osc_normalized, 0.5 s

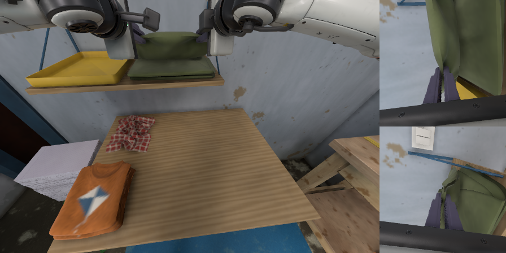R 637 -91 1314, 94 15 -30, -31 -1 -95, 8. L 630 96 1314, 95 -8 -30, -30 -1 -95, 7. Base. Head -6 43. Camera 153 -8 1378, 73 -7 -68, -10 -100 0

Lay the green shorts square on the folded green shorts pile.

[-0.138, -0.003, -0.165, 0.003, 0.029, 0.001, 0.92, -0.139, -0.005, -0.167, -0.002, 0.039, 0.000, 0.94, 0.000, 0.000, 0.000, 0.000, 0.000]
